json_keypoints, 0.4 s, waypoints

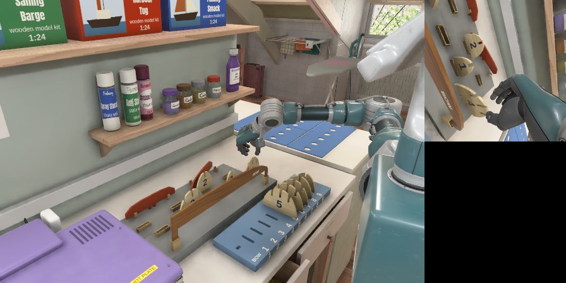R 485 -489 157, -9 -48 -87, 99 5 -13, 24, tips 15 27 125, 21 67 126, 4 66 125, -12 67 121, -28 69 110. Base. Camera 146 503 686, 41 -81 -42, -89 -45 0
{"arm": {"points": [495.8, -431.2, 261.7, 463.5, -490.4, 160.1, 507.1, -488.1, 154.4], "thumb": [15.1, 27.5, 124.5], "index": [21.1, 66.8, 126.0], "middle": [3.8, 66.1, 125.3], "ring": [-12.2, 66.5, 121.3], "little": [-27.9, 68.8, 109.6]}, "base": [0.0, 0.0, 0.000]}

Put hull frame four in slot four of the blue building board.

{"arm": {"points": [494.6, -430.3, 221.8, 470.7, -489.1, 119.1, 497.5, -487.6, 115.6], "thumb": [15.2, 36.6, 124.6], "index": [21.1, 56.5, 125.2], "middle": [3.8, 57.4, 125.4], "ring": [-12.2, 59.6, 121.3], "little": [-27.1, 58.1, 109.6]}, "base": [0.0, 0.2, 0.000]}
